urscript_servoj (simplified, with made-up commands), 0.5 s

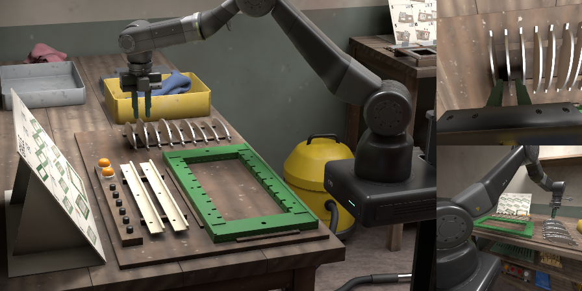R joints 29 58 46 0 76 60, 621 -385 960, 0 0 -100, -100 -1 0, 23. Torso joints 469. Base. Camera 968 1551 1625, -26 -89 -36, -96 28 0
servoj([0.5054, 1.0100, 0.8045, -0.0006, 1.3272, 1.0539])
rq_move(203)
set_torso([0.469])
set_base([0.000, 0.000, 0.0000])

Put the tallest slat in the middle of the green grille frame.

servoj([0.5052, 1.0199, 0.8060, -0.0014, 1.3159, 1.0570])
set_base([0.000, 0.000, 0.0003])
